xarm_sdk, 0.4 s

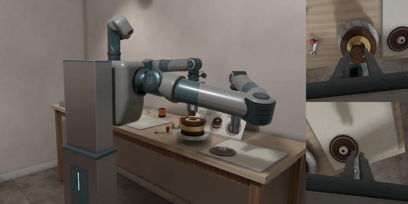R 370 -507 131, -1 0 -100, -64 -76 0, 12. L 453 -231 191, 0 1 -100, -19 -98 -1, 41. Base. Camera -852 -869 475, 81 57 -17, 57 -82 1
right.set_servo_cartesian([369.7, -506.9, 130.8, 179.8, 0.3, -40.1])
right.set_gripper_position(82)
left.set_servo_cartesian([453.3, -231.0, 190.9, -179.6, 0.4, -10.8])
left.set_gripper_position(270)
base.move(0.0, 0.0, 0.0)

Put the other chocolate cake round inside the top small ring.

right.set_servo_cartesian([370.2, -506.0, 131.2, 179.8, 0.3, -40.1])
left.set_servo_cartesian([452.8, -236.8, 176.9, -180.0, 0.0, -10.8])
left.set_gripper_position(269)
